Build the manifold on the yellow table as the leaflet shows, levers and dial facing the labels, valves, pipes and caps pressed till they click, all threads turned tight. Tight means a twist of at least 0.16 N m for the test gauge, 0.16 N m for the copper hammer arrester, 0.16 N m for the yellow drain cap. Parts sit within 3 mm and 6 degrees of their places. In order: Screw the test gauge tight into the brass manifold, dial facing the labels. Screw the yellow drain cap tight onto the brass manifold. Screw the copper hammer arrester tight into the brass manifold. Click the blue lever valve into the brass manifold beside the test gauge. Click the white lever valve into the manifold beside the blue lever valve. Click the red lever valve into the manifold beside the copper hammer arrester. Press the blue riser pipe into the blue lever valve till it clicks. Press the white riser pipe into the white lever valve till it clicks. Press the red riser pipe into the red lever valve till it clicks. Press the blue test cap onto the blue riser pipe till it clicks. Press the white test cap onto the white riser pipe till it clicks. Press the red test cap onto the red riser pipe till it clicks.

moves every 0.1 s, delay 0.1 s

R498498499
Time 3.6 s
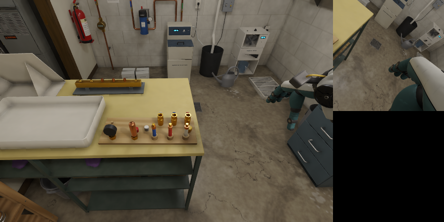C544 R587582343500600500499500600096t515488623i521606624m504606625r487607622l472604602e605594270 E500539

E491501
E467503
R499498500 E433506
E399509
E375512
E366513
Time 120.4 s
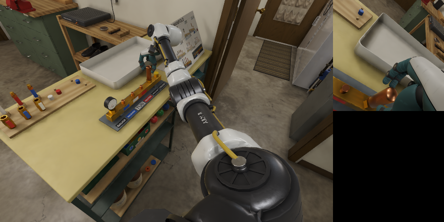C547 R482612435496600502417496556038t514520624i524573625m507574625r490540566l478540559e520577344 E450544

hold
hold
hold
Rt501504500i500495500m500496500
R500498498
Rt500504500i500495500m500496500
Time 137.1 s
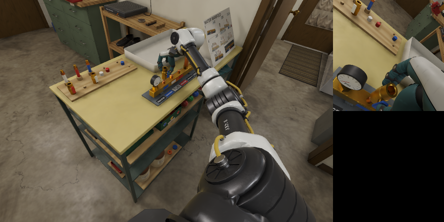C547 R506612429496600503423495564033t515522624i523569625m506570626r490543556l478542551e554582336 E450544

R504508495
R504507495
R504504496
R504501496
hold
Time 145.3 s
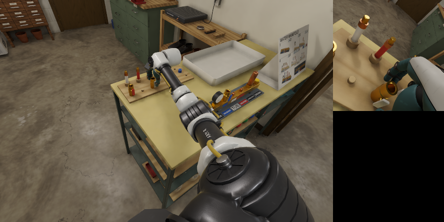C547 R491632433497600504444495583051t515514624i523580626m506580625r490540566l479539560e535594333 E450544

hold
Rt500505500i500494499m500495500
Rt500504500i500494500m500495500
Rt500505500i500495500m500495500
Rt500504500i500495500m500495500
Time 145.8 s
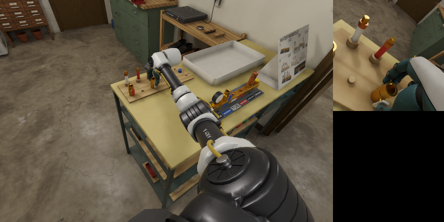C547 R491632433497600504444495583038t515520625i524572626m506573625r490540566l479539560e535594333 E450544

Rt500501500i500498500m500499500
Rt500506499i500496499m500497499r500500499l500500499
Rt501512497i499494498m500495498r500500497l500500497
Rt501515496i499492498m500493497
R503497496t501514497r500500497l501500497
R503488496t501514497i499491498m500492498r500500497
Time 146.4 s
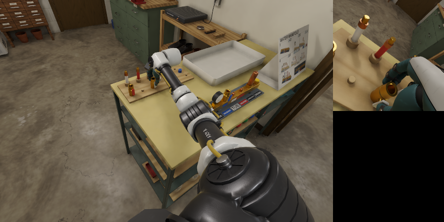C547 R491632433497600504445495583034t515523624i524571625m506572625r490540563l479539557e535594333 E450544

R504475497500500500500r500500497l501501498
R510462497501495500500r500500497l500500498
R518456495501490501500
R533460494500487501500r500501497l500500498
R544466493500486501500
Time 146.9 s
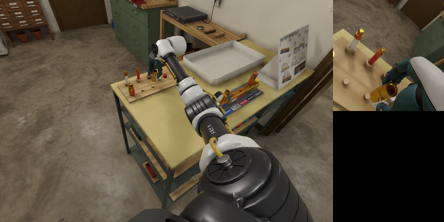C547 R494618432497600504436495577033t515523624i524570625m506571625r491540559l479539554e539589335 E450544

R548478492500488501500
R543487492501490501500r499501499l500501499
R528494493
R513497494500498500500
R504499494500500500500r500501499l500501499
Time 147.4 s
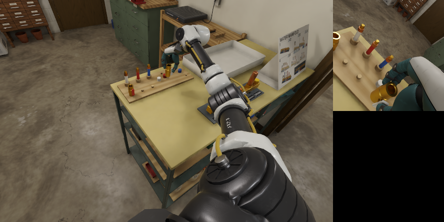C547 R511609431496600503424495564033t515523624i524570625m506571625r490541557l479541552e555579336 E450544

hold
hold
B497499497
B490496489
B479491477
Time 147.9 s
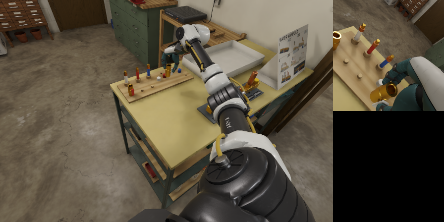C547 R511609431496600502423496564033t515523624i524570625m506571625r490542556l478542551e555579337 E450544

B468487465
B459484457
B455483452
R504499494501501501500 B455483452
R501499494 B458484454
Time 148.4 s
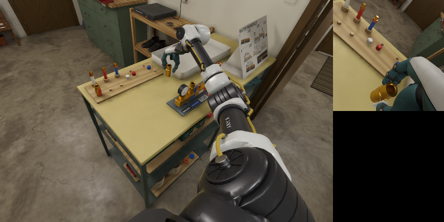C547 R511609431496600502423495564033t515523624i524570625m506571625r490542556l478542551e549579338 E450544

B464486461
B474489471
B486494484
hold
R500499496
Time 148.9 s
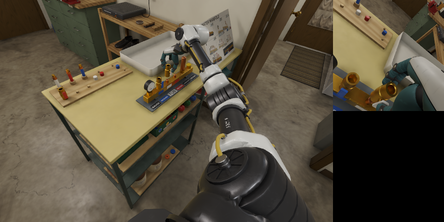C547 R509610431495600503423495564033t515523624i524570625m506571625r490542556l478542551e551579338 E450544

hold
R506498495
hold
hold
hold
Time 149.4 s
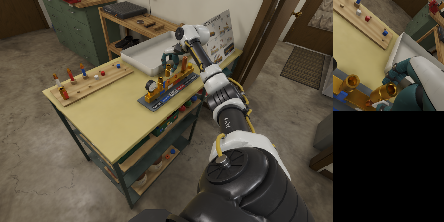C547 R510609431496600502423495564033t515523624i524570625m506571625r490542556l478542551e554579337 E450544

hold
hold
hold
R508505495
R511511496
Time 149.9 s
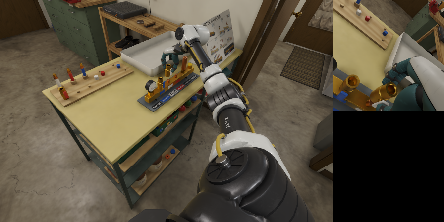C547 R510610431496600503423495564033t515523624i524570625m506571625r490542556l478542551e554579337 E450544

R510512496
R506507496
R504505495
R504505494
R504505494
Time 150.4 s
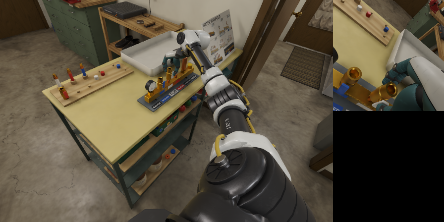C547 R512615432496600502423495564033t515523624i524570625m506571625r490542556l478542551e554580337 E450544

R504505495
hold
hold
hold
hold
hold
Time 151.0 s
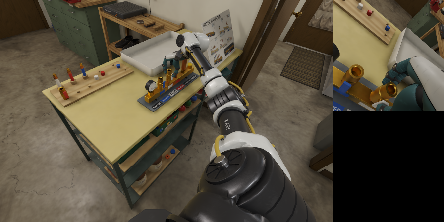C547 R512617432496600502423495564033t515523624i524570625m506571625r490542556l478542551e554581336 E450544

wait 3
R504500494t501521494i498489497m500489496r500501500
R503503494t501525493i498487497m500487495
R503505494t501526492
R503506494i498487497
R504509494
R504513495
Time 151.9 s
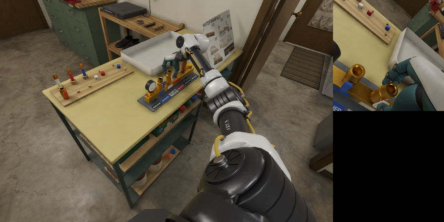C547 R512618432496600503423495564032t515523624i524570625m506571625r490543556l478542551e555582336 E450544

R504515495
R504514494500501500500
R504518494
R504520494
R504520494
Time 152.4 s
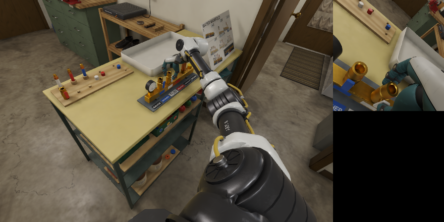C547 R512621433495600504424493564032t514523624i524570625m506571624r490543556l478542551e554583337 E450544

hold
hold
R505505494
R505496493
R505494494
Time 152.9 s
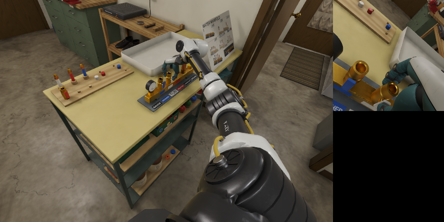C547 R512621433495600504424493564032t514523624i524570625m506572624r490543556l478542551e554583337 E450544

hold
hold
hold
Rt501513497i499493498m500493498
R504495494t500499500i500499500m500499500
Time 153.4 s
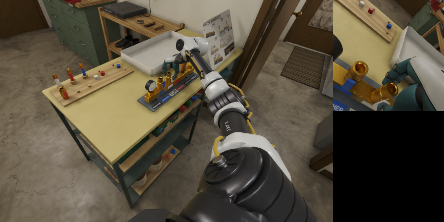C547 R512621431495600502424495564032t514524624i524570625m506572625r490543556l478542551e555582335 E450544

Rt500498500i500502500m500502500
R505493494t500496500i500504500m500504500
R505487495t501491500i500509500m500508500r500499502l500499501
R505480495501502500500i500508500m500508500r500500504l501497503
R502474496501504500500t501495500i500505500m501504500r500499504l500498505
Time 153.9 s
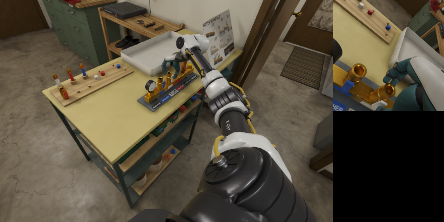C547 R512617431496600503424495564047t514517624i524577625m506579625r490542557l478541552e556582336 E450544

R498472495501506499500i500501500m500499500l500499503
R482477495502509498500m500498500r500497504l500500502
R465486494503513498500r500498504l501500502
R453497493503515498500r500499504
R452505494503515497500l500500502
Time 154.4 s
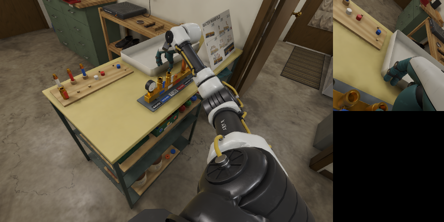C547 R502607431499600505434495575052t515514624i524580625m506580625r490540564l479539557e550583337 E450544

R459516494503514497500r500500502l500500502
R468526495503514497500
R482532496503512497500l500500501
R494530497503510498500
R502520497
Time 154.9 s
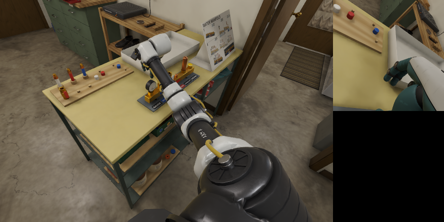C547 R485618430506599509452495588052t515514624i524580625m506580625r490540566l478539559e529594333 E450544

hold
R504499498501501500500
hold
hold
B502501504
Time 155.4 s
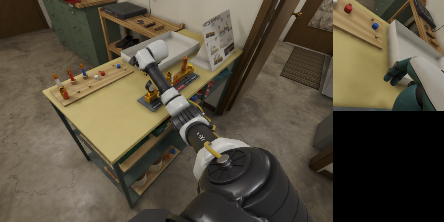C547 R485621430507599510455494589052t515514624i524580625m506580625r490540566l478539559e528597331 E450544

B506504516
B513509533
B520515549
B525519561
B528521569
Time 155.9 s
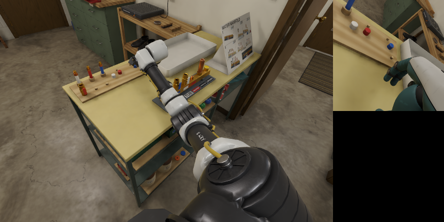C547 R484621429507599510455494589052t515514624i524580625m506580625r490540566l478539559e530597330 E450544

B529521572
B527520568
B523518559
B518513545
B512508531
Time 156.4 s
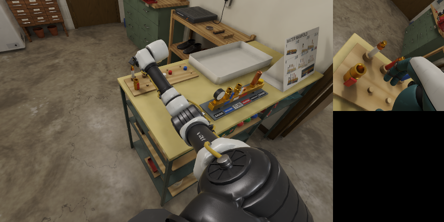C547 R485621429507599510455494589052t515514624i524580625m506580625r490540566l478539559e532597330 E450544

hold
hold
hold
hold
hold
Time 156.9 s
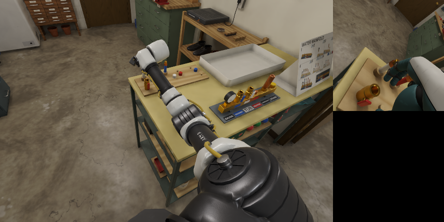C547 R485621430507599510455494589052t515514624i524580625m506580625r490540566l478539559e528597331 E450544

hold
hold
hold
R502500497
R499505496
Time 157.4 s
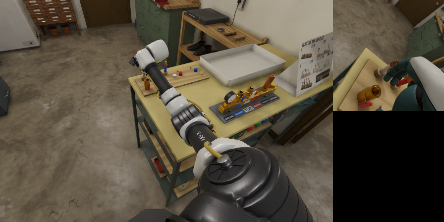C547 R485621430507599510455494589052t515514624i524580625m506580625r490540566l478539559e528597331 E450544

R496510495499501500500
R497515495
R500516496
R503519497
R503518497
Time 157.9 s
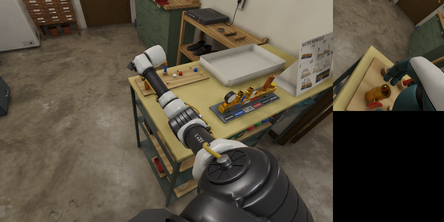C547 R483628429507599509456495590052t515514624i524580625m506580625r490540566l478539559e526598330 E450544

R502512497
hold
hold
Rt500505500i500495500m500495500
hold
Rt500505500i500495500m500495500
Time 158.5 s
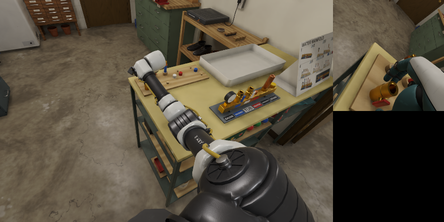C547 R483632429507599509456495589050t515514624i524579625m506579625r490540566l478539559e526600329 E450544

Rt500504500i500495500m500495500
Rt500503500i500495500m500495500
Rt500503500i500494500m500495500
Rt500503501i499500500m501500500
Rt500501500i499498499m500498499
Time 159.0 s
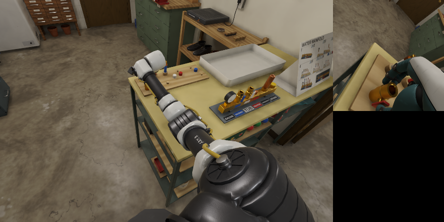C547 R483632429507599509456495589037t515520624i524571626m506572626r490540566l478539559e526600329 E450544

Rt500507499i499496499m500496499r500501498l501500499
Rt501512498i499492499m500493498r500500497l501500497
R503497497t501514497m500493498r500500497
R503488497t501514497i499491499m500491498r500500497l501500497
R504476498501499500500t501514497i500491498r500500497
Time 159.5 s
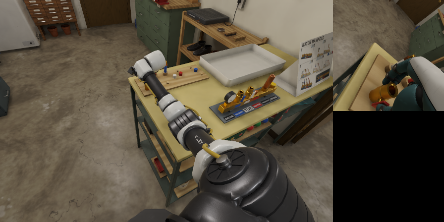C547 R483632429507599509456495589034t515522624i523570626m506571625r490540564l479539557e526600329 E450544

R508462499501495501500r500500497l500501498
R515456500500489501500r500500497l500500498
R528458503500486500500
R540463506500485500500i498494498r500501497l500501498
R551473508500485501500
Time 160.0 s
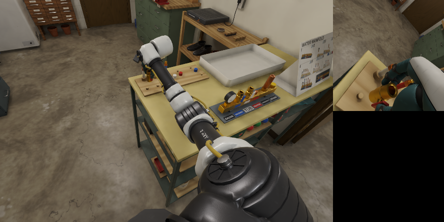C547 R487616430506599510444495583033t516522624i525569625m506570626r491540559l479539553e533593333 E450544

R554481508500485501500
R551490507500486501500t500515497r499501499l500501499
R542494504501489501500
R525497500501494501500
R511498496r500501499
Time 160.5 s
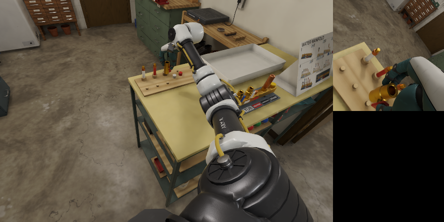C547 R510607435503599511425495566033t515522624i524569625m506571626r490541557l478541551e550580338 E450544

hold
hold
hold
B499498497
B494494487
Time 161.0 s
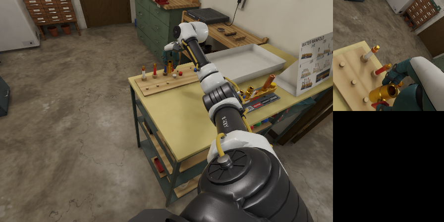C547 R512607436503599511424495564033t515522625i524569625m506571626r490542556l478541551e551579338 E450544

B488488474
B481482460
B476476449
B472473441
B469471436
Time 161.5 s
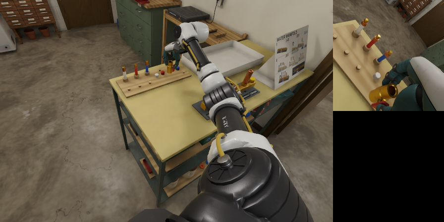C547 R513607436503599511424495564033t515522625i524569625m506571626r490542556l478541551e552579338 E450544

R502499494 B469471435
B471473439
B474476445
B478479454
B484484466
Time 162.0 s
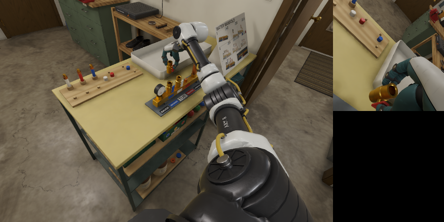C548 R512607435503599511423495564033t515522624i524569625m506571626r490542556l478541551e552579337 E450544

R505499494 B491491481
hold
hold
hold
hold
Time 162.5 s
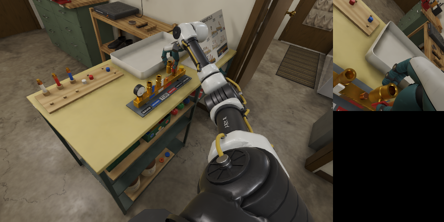C548 R512607435503599511423495564033t515522624i524569625m506571626r490542556l478541551e552579337 E450544

Ri500494499r500501499
hold
hold
hold
hold
